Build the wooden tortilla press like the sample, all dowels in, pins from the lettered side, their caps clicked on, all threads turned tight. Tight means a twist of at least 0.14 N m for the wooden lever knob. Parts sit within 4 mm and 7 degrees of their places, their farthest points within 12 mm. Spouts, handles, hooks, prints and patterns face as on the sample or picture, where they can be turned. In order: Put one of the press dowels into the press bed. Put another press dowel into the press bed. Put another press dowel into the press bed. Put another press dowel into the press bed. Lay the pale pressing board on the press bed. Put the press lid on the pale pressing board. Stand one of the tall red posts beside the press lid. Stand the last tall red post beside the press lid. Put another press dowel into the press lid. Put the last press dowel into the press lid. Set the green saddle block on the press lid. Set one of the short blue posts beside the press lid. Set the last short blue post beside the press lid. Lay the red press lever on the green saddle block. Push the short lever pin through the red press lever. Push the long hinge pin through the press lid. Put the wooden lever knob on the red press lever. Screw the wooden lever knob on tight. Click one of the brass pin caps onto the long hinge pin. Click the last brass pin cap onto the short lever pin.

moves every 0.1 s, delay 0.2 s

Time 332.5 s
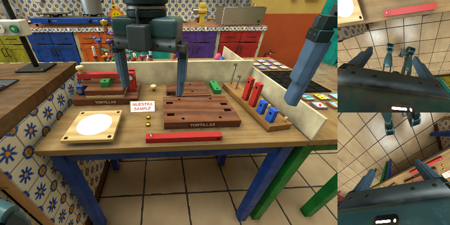C535 R553527293500600500405500531110e605487241 L492540330500600500595500469110e419497313 E517535

hold
B503500501
B512501502
B525503505
B537504507
B547504509
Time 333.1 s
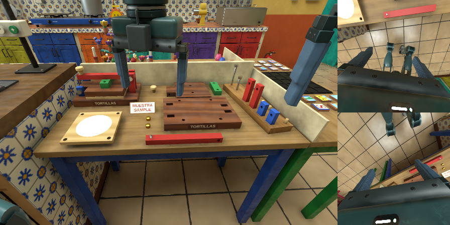C535 R553527293500600501405500531110e605487242 L492540330500600500595500469110e419497313 E517535

B554505510
B560506512
B562507512
B563507512
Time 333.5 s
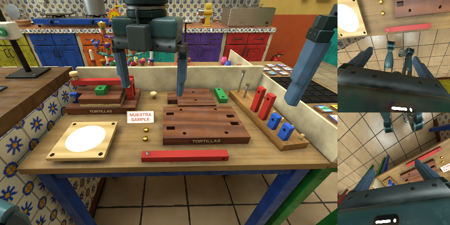C535 R553527293500600500405500531110e605487241 L492540330500600500595500469110e419497313 E517535

B560506512
B556505511
B549505510
B540504508
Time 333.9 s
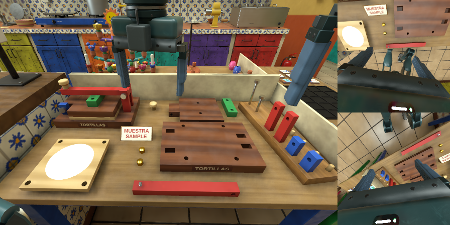C535 R553527293500600500405500531110e605487241 L492540330500600500595500469110e419497313 E517535

B529503506
B518502504
hold
hold
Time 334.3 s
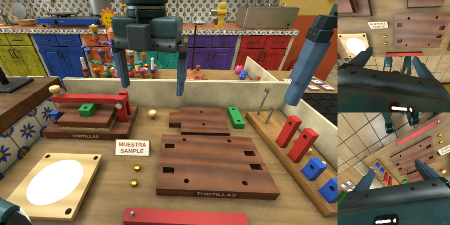C535 R553527293500600500405500531110e605487241 L492540330500600500595500469110e419497312 E517535

hold
hold
hold
hold
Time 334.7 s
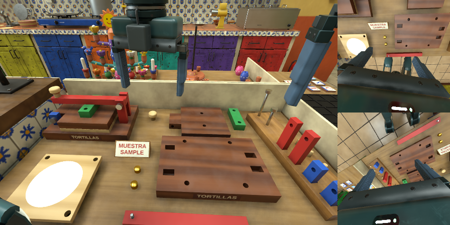C535 R553527293500600500405500531110e605487241 L492540330500600500595500469110e419497313 E517535

hold
E490503
E465511
E432521
E405529
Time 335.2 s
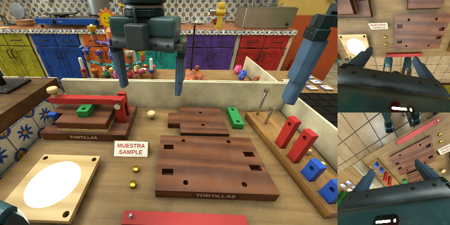C536 R550526295500600500404500526110e604487246 L487540330500600500596500474110e416497309 E515536

E395532
E406529
E435520
hold
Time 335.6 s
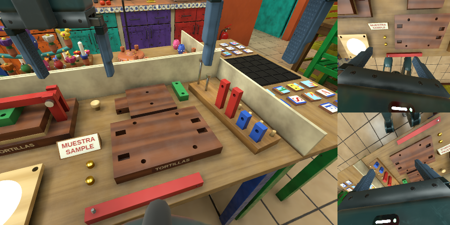C543 R521524312500600500401500485110e590485289 L449538318500600500599500515110e392495270 E491543

hold
hold
hold
hold
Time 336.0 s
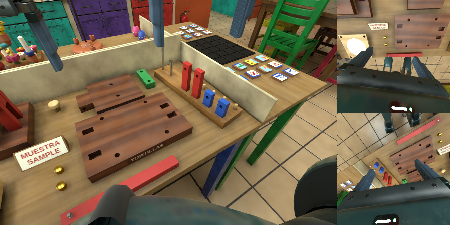C545 R511524314500600500404500474110e583484299 L440537312500600500596500526110e389494258 E484546

hold
R502504503500508500500
R505508506499516501460
R508512510499525501460
R510516513499533501460e510502495
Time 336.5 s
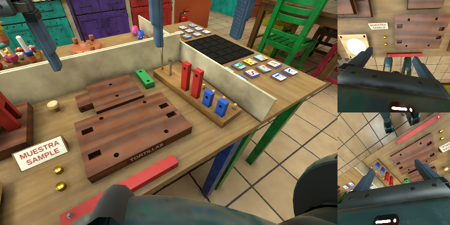C545 R512525316500600500401500485109e584485300 L440537312500600500596500527110e389494258 E484546

R512518514498537501460e511502494
R512518514497537501460e512508500
R512518515497537501460e512512505
R511518515498538501460e512514507
